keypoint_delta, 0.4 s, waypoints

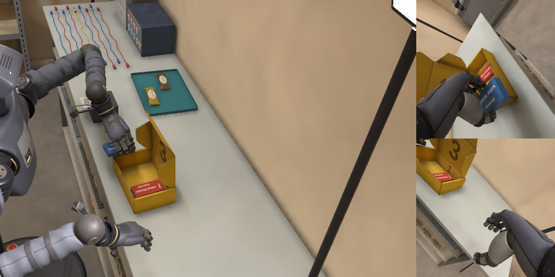R -111 1097 811, 6 100 6, 76 -9 64, 64, tips 15 7 124, 21 86 125, 4 86 125, -12 87 122, -27 85 110. L -207 1144 1291, 23 95 21, -52 -6 85, 49, tips 14 -14 124, 21 -78 125, 4 -78 125, -12 -74 122, -27 -87 110. Base. Camera 1260, 7 64 77, 99 -10 0

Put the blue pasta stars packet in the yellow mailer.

R500500500504499503497500498t500500500i500500500m500500500r500500500l500502499 L555516471539499479515490500t501488498i500506499m500505499r499501500l500497499 B500500500
